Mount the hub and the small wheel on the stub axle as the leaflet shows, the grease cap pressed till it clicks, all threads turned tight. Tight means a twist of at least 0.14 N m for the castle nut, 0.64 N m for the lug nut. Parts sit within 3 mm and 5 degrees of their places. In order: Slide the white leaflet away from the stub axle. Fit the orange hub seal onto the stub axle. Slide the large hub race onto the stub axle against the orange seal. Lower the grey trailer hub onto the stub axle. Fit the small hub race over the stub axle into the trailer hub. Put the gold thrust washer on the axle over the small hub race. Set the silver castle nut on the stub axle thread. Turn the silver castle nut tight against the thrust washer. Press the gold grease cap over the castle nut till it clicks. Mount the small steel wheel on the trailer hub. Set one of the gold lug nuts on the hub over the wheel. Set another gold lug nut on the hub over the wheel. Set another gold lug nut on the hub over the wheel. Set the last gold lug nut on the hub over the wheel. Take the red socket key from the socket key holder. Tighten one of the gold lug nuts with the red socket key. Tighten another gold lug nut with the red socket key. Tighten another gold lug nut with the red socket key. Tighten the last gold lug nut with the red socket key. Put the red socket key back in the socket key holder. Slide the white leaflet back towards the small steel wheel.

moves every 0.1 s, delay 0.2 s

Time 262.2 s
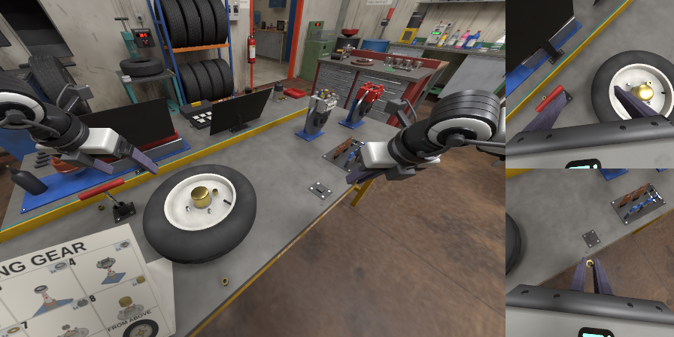C543 R573589332499591542600500501016e631528256 L415584337500591542600500500118e368529250 E500543

R501499499 L502500500
hold
hold
hold
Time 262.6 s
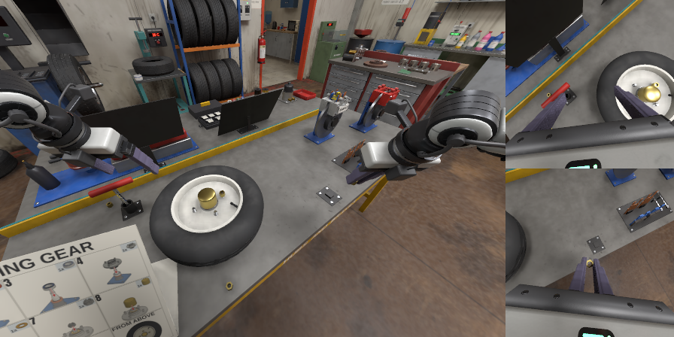C543 R573589332499591542600500501016e631528256 L416584337500591542600500500118e368529250 E500543

R500500500500501500500
hold
R500500500
hold
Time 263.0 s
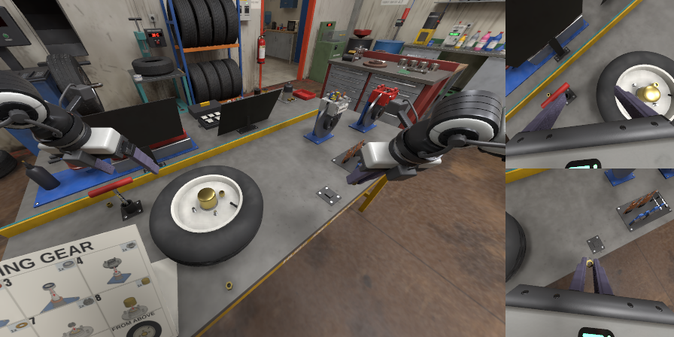C543 R573589332500591542600500500016e631529256 L416584337500591542600500501118e368529250 E500543

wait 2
R493500499500499500500
R484501498500497500500
R471502498500495500500
R459503497500493500500
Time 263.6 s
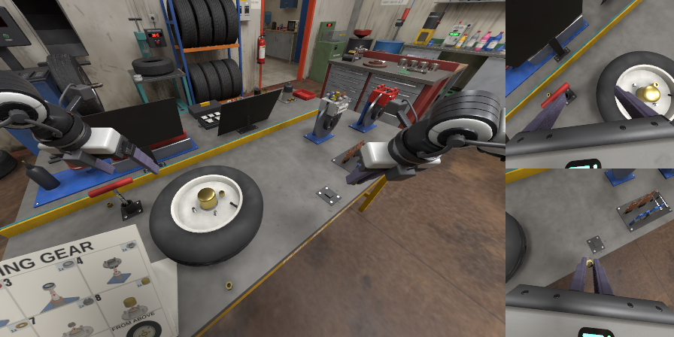C543 R571589332499591542600500502016e630528258 L416584337500591542600500501118e368529250 E500543

R450504495500491500500
R446504494500490500500e475491533
R445503494500490501500e471490533
R444503495500490501500
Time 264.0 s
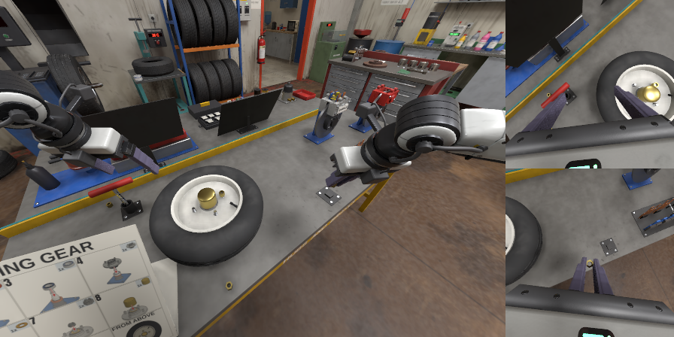C543 R555590331496591542599500511016e625527267 L416584337499591542600500501118e368529250 E500543

R444504495500490501500
R445504494500490501500
R445504494500490501500e460497527
R445504495500490500500e457496525
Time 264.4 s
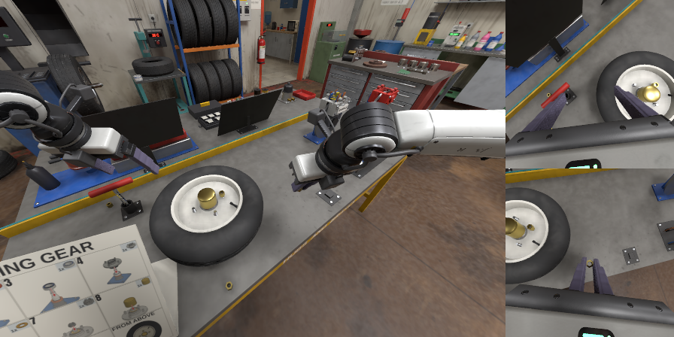C543 R530592328489591541597500526016e610524282 L416584337499591542600500501118e368529250 E500543

R445504495500490500500e456498522
R445503494500490501500
R445503494501490501500
R445504494501490501500
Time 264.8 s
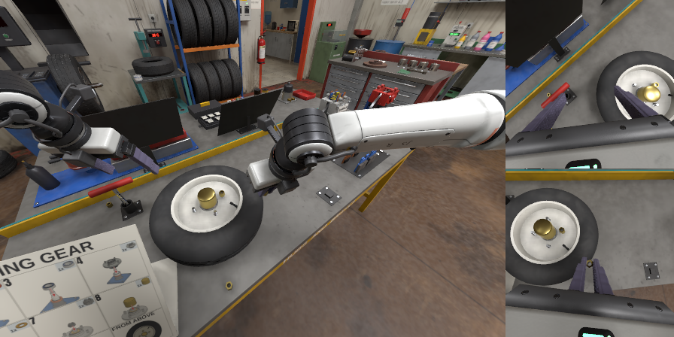C543 R503594325483591538591500542016e586523296 L416584337499591542600500501118e368529250 E500543

R446505495500490501500
R451509495500491500500
R466518496500494500500
R482526498501497501500
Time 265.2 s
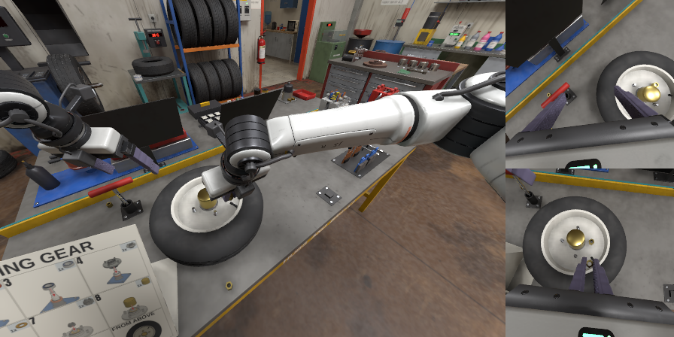C543 R481596323477591535584500554016e571525300 L416584337499591542600500501118e368529250 E500543

R494524500
R499517500500500501500
R501509500
hold
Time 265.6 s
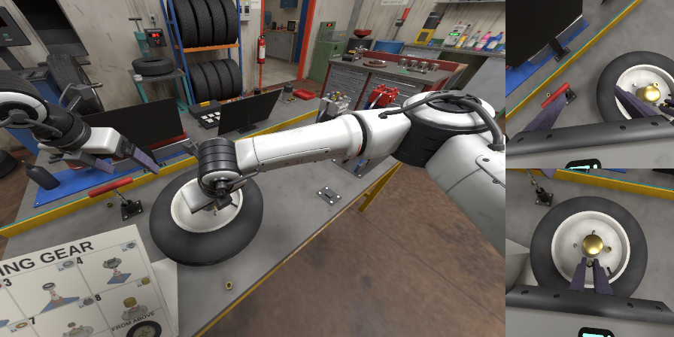C543 R471606322475590535581500559016e562531301 L416584337500591542600500500118e368529250 E500543

hold
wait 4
R500501500
R500504501e499499500
R500506501
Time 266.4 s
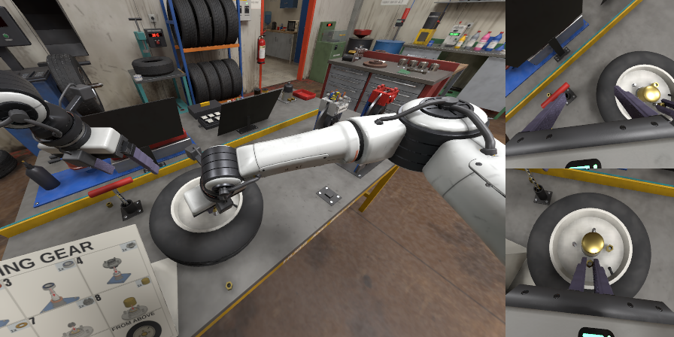C543 R471607322475591534581500559016e562532301 L416584337500591542600500501118e368529250 E500543

R500505501
R500505500
R500505500
R500506500
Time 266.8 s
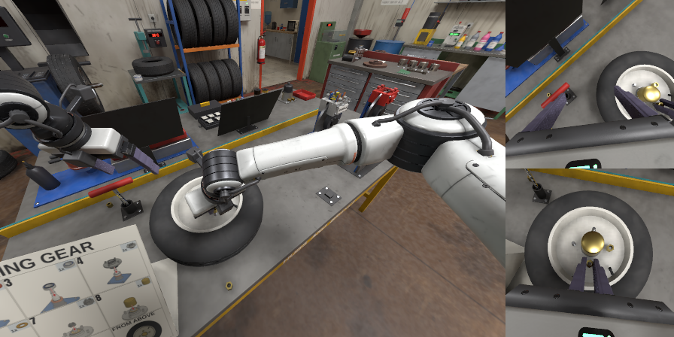C543 R471610322475591534581500559016e562532301 L416584337500591542600500501118e368529250 E500543

R500506500
R500506500
R500505500
hold
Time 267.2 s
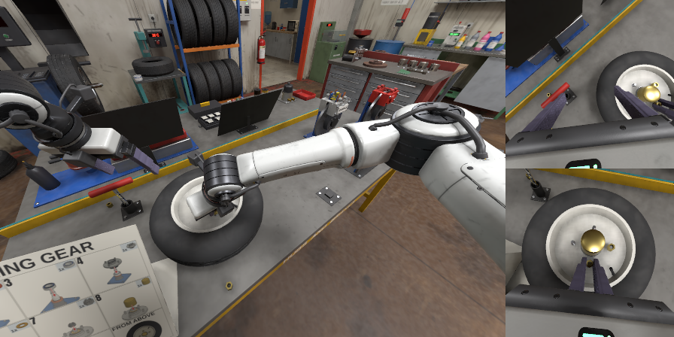C543 R471612322475591534581500559016e561534301 L416584337500591542600500501118e368529250 E500543

R500500500
hold
hold
hold
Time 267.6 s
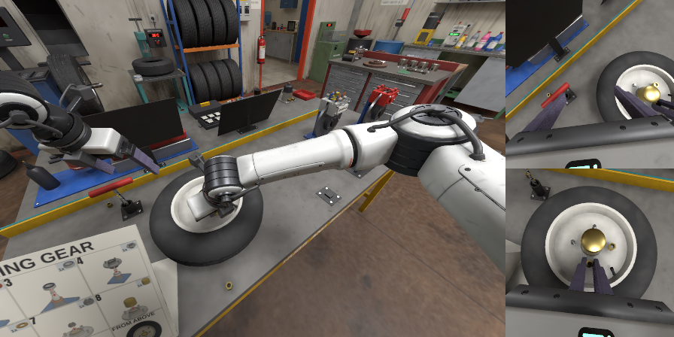C543 R471613322475591534581500559016e561534301 L416584337500591542600500501118e368529250 E500543

hold
hold
R500500501500500500511
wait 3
R500500500
hold
hold
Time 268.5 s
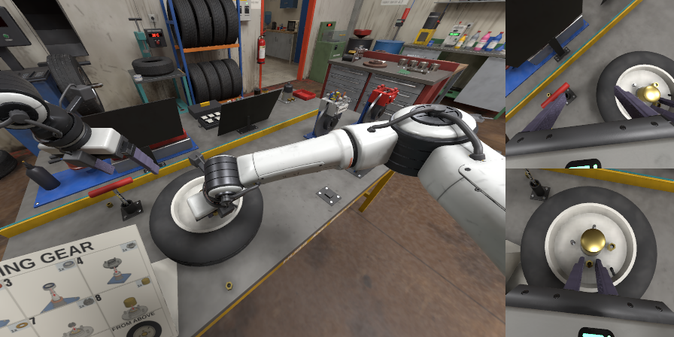C543 R472613322475591534581500559027e561534301 L416584337500591542600500501118e368529250 E500543

hold
R500494500 L494501500500501500460
R500486500 L486501500501503500460
R501475500 L474500500502505500460
R506467500 L463500500503507500500
R521469503500503500500 L455499500504509499500
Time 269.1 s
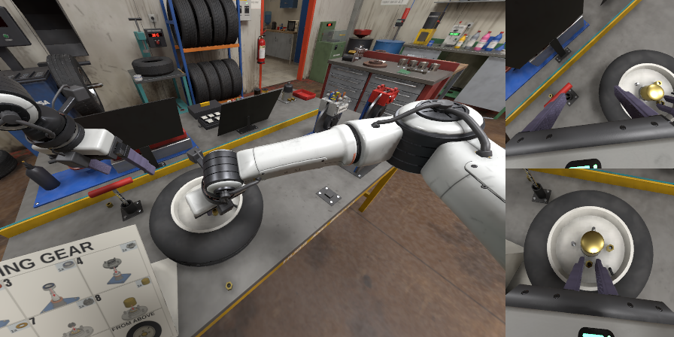C543 R472607322475591534581501559027e562531301 L409584337501590544600500496118e366531245 E500543

R537477505500506500500 L450499499504510499460
R547486506500508500500 L449499500503510500462
R551492507500508499500e541491490 L449500500503508500500
R551495507500508499500 L448500500503506500500
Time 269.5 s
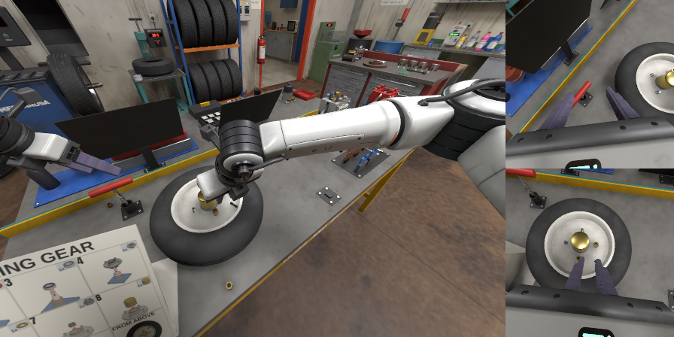C543 R483596324477590536584501554027e571526300 L391584337509588547599499483078e364535235 E500543

R551495507500509499500 L448502499502506500500
R552494507499508500500 L452509499502506500500
R552494507499508500500 L457520500502506500500
R551494507500508499500e538496477 L469534500502506501500
